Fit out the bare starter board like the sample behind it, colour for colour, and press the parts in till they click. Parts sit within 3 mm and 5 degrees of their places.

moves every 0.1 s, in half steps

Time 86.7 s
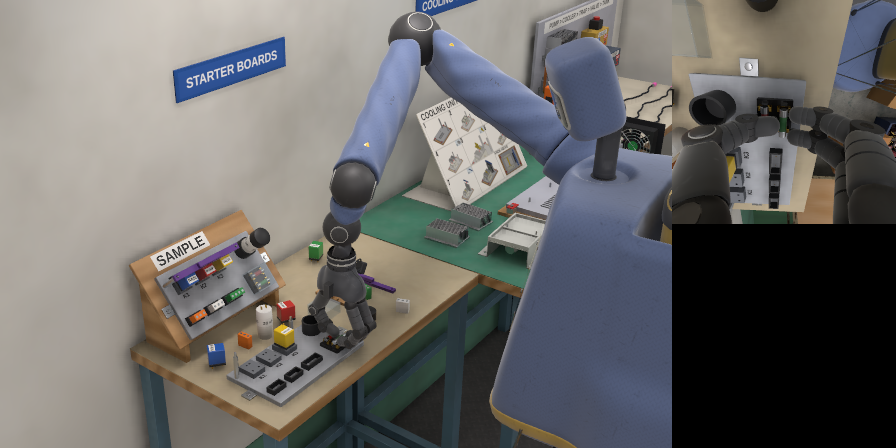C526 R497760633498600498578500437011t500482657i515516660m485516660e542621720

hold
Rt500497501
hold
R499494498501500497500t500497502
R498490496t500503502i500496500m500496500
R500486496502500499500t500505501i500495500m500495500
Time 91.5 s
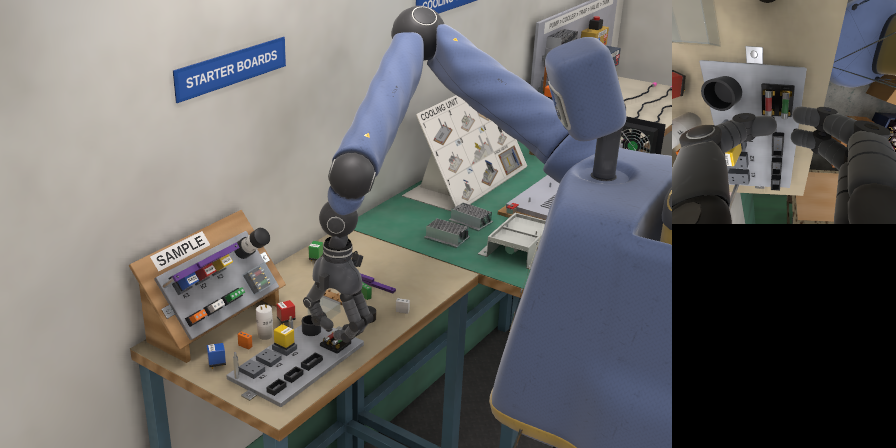C526 R494754630495600495578500437016t500480658i515519660m485519660e543618720

R470500471482500514500t500502500i500495500m500495500
R471500473484500513500t500502500m500495500
R481508480491500508500t500503500i500495500m500495500e501522519
R491518489495500504500t500504500i500495500m500495500
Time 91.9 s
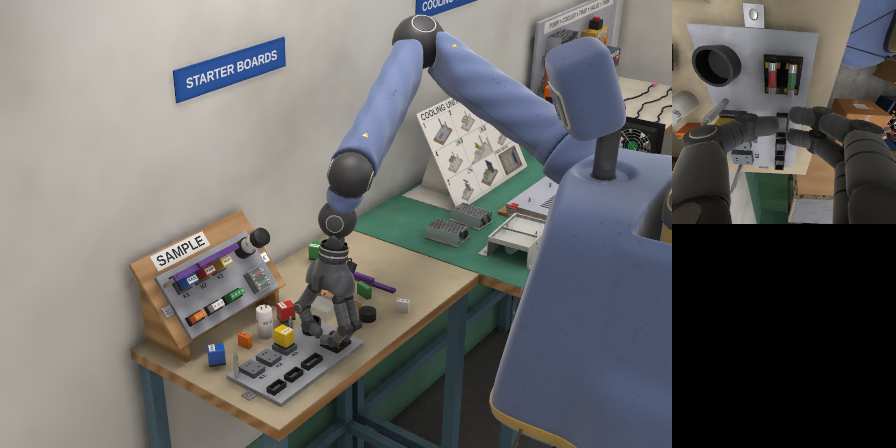C526 R488755625488598485578500437008t500483659i515514660m485514660e544623725

R498524494t500504500i500495500m500495500
R501522497t500504500i500495500m500495500
R503512503t500504500i500496500m500496500
R506504504t500504500
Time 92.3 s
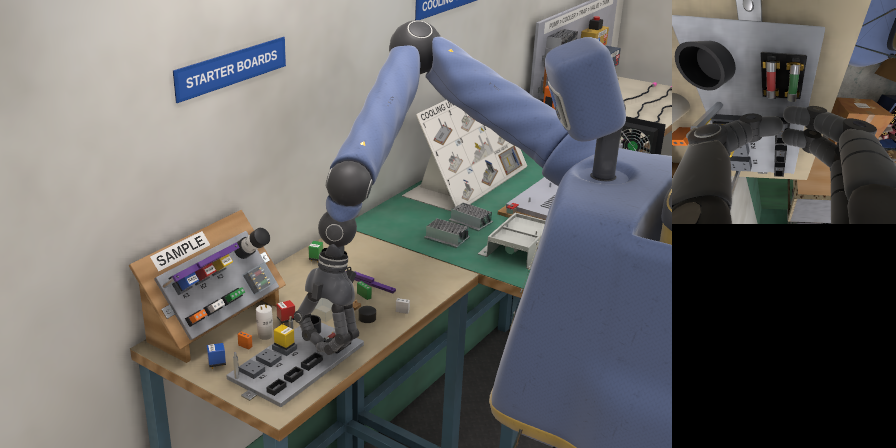C526 R488759625487598484578500437000t500488659i515508660m485508660e543627726

R507498506t500500499i500499500m500499500
R509498505t500505497i500496498m500495498
R507498506t500512492i500489494m500489494
R509500505t500519487i500483490m500484490
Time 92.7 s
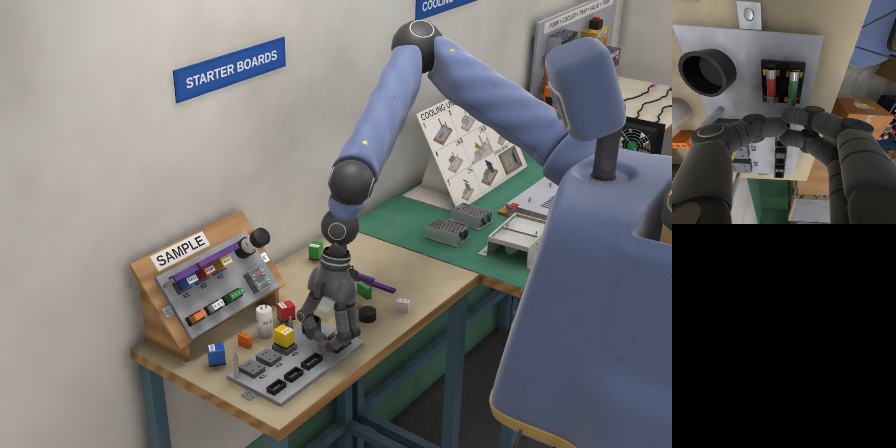C526 R489759626487598484578500437000t500492656i515505659m485504659e544627728

Rt500517488i500484490m500486490
Rt500507496i500494496m500494496
R503500503t500502499i500498499m500499499
Rt500501500i500500499m500500499
